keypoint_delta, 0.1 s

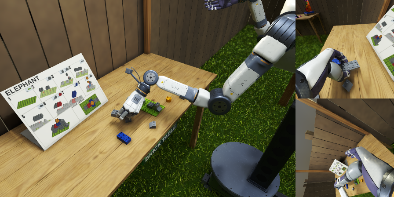R 372 253 1211, -79 -7 -61, -58 41 70, 96, tips 15 -12 123, 21 106 124, 4 106 125, -13 107 122, -28 104 102. L -124 651 709, -50 85 15, 29 1 96, 25, tips 15 -26 124, 24 -67 125, 7 -67 125, -10 -40 59, -21 -40 53. Base. Camera 735, 0 62 79, 100 0 0

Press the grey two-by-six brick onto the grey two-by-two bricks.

R500500500 L533493541501501494505501525t504468488i497517494m499517493r500499498l500500500
